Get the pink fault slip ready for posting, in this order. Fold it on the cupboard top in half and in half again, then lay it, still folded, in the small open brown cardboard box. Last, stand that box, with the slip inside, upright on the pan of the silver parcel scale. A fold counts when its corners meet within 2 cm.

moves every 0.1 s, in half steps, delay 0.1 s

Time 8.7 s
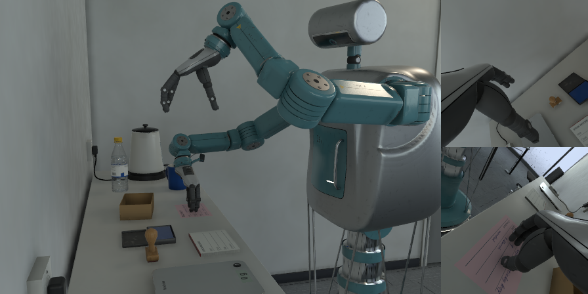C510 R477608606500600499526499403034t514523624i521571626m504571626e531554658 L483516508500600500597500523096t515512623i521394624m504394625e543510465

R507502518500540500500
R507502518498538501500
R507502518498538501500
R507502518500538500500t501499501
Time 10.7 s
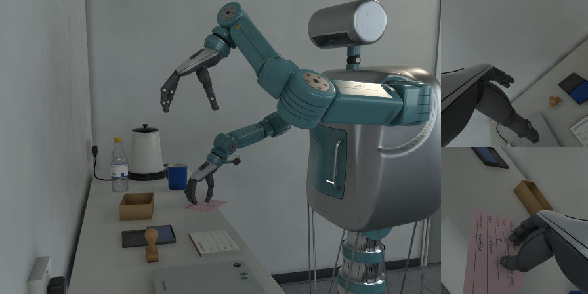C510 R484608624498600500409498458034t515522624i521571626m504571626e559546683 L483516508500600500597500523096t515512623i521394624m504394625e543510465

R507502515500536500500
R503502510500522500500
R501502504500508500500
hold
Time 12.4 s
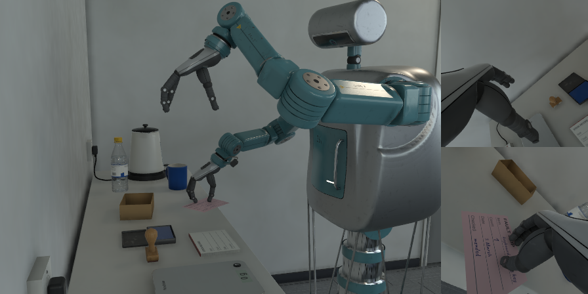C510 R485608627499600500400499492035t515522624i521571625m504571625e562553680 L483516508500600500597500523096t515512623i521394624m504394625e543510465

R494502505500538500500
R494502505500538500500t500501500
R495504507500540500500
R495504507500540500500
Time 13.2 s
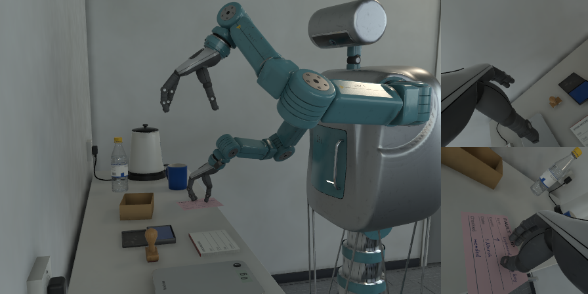C510 R483608630500600499411500547035t515522624i521571625m504571625e560567668 L483516508500600500597500523096t515512623i521394624m504394625e543510465

R498502504502524499500m500501500
hold
hold
hold
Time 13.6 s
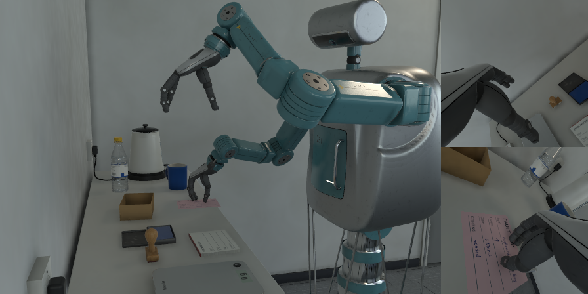C510 R482608630500600500419500558034t515522624i521571625m504572625e558571663 L483516508500600500597500523096t515512623i521394624m504394625e543510465

R499490498500494500500t501500500
R499480496500488500500e497484515
R499482493498478501500
R498492491498468501500
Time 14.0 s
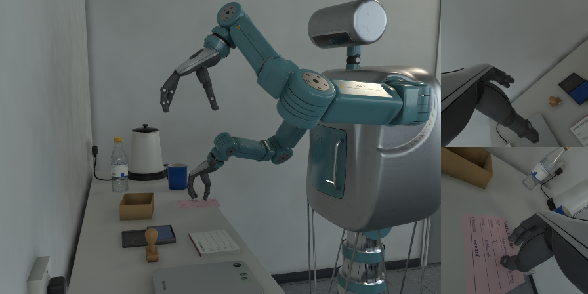C510 R482605630500600500414500551035t516522624i521572625m504572625e558568666 L483516508500600500597500523096t515512623i521394624m504394625e543509465

R498498491500464500500m500499500
R500500490500462500500
R500500490498462501500
R500500490498464501500
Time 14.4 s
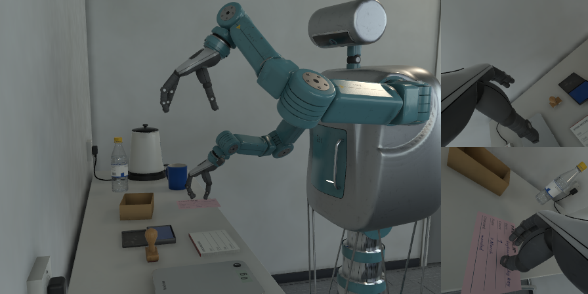C510 R482605627500600499403500525034t516522624i521572625m504571625e560563671 L483516508500600500597500523096t515512623i521394624m504394625e543510465

R500500490497464500500
R498500488497464500500
R500500490500464500500
R500502490500464500500
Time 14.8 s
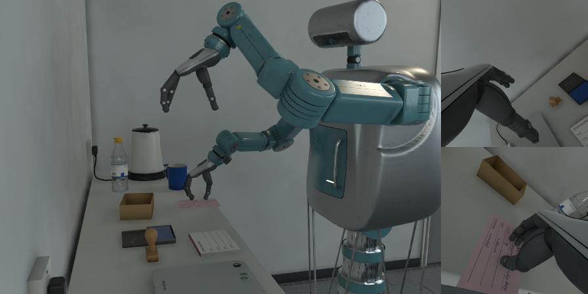C510 R482605625500600498400500502034t516522624i521572625m504571625e561559675 L483516508500600500597500523096t515512623i521394624m504394625e543510465

R498504491498470501500
R498508494497478500500
R500516497499488498500
R502516499
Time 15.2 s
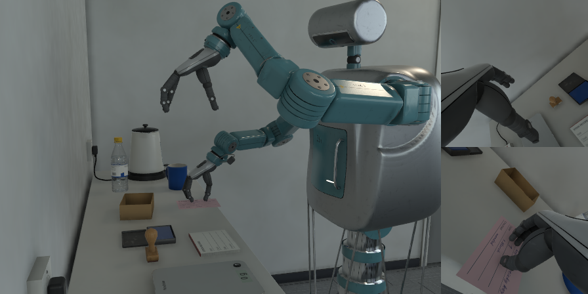C510 R482606624500600498402500482034t516522624i521572625m504571625e560555678 L483516508500600500597500523096t515512623i521394624m504394625e543510465

R511512501500498500500
R521504504500496500500
R528504509500496500500t499500500
R526504507500496500500
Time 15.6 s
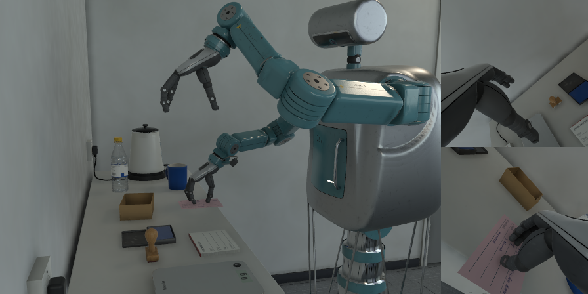C510 R484608624500600498402500479034t516523624i521572625m504571625e562554679 L483516508500600500597500523096t515512623i521394624m504394625e543510465

R517502505t499499500
hold
hold
hold
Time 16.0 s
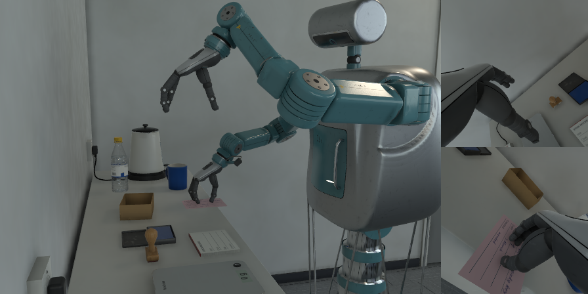C510 R487608625500600498403500478034t515522624i521572625m504571625e564552681 L483516508500600500597500523096t515512623i521394624m504394625e543510465

R508502501501500492500
R515500503503500485500m500501500
R519500505
R522500505
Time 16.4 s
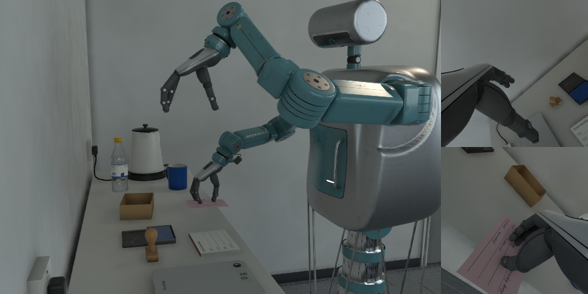C510 R489608625506600499403506478035t515522624i521572625m504571625e563551682 L483516508500600500597500523096t515512623i521394624m504394625e543510465

R523502507i500499500e507476515
R519502505e506478513
R512502503m500499500e505490506
hold
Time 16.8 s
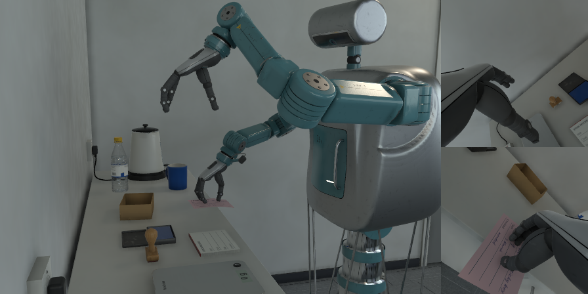C510 R494608626506600499403506478035t515522624i521571625m504572625e564546684 L483516508500600500597500523096t515512623i521394624m504394625e543510465

hold
hold
R507502502
R514502504
R517502505
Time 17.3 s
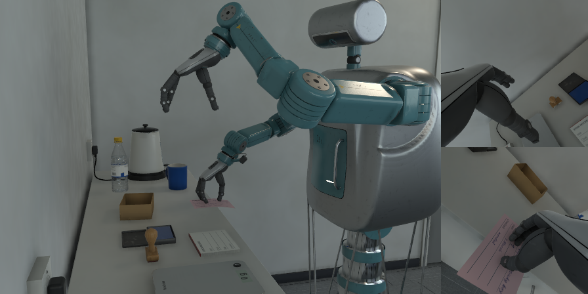C510 R494608626507600499403506478034t515522624i521571625m504571625e565546685 L483516508500600500597500523096t515512623i521394624m504394625e543510465

R515502503501500502500
R512506503496500514500
R510510502494500528500
R511510501494500533500
